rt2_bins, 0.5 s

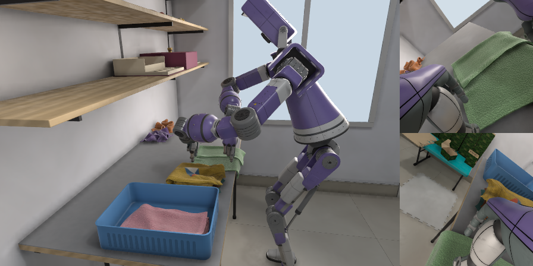R 298 161 58, 0 -6 -100, 5 100 -6, 25, tips 15 19 124, 15 74 125, 7 43 74, -10 40 66. L 480 194 62, 0 -8 -100, 0 100 -8, 25, tips 15 -19 124, 15 -74 126, 6 -43 75, -10 -40 66. Base. Camera 184 1309 569, 22 -92 -32, -98 -22 -3

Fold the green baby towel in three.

0 126 144 126 127 128 130 192 128 129 128 128 128 128 128 128 128 128 128 128 130 126 123 128 128 128 188 128 128 128 128 128 128 128 128 128 128 128 128 128 128 128
